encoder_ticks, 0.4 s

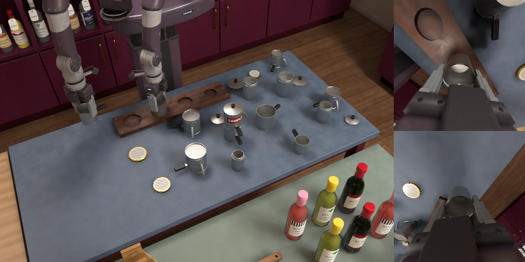R joints 47 40 26 106 2 7 2, 291 -432 972, 1 0 -100, -77 -63 -1, 61. L joints -56 62 21 82 0 15 100, 292 -150 891, 0 0 -100, 70 -71 0, 69. Torso joints 882. Base. Camera 1460 -472 1972, -63 26 -73, 43 90 -5
2577,2507,2343,3254,2072,2131,2071,61,1415,2756,2281,2976,2045,2223,3190,69,882,0,0,2048

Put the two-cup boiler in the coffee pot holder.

2575,2506,2343,3258,2043,2125,2102,51,1415,2762,2281,2971,2046,2224,3189,87,882,0,0,2048
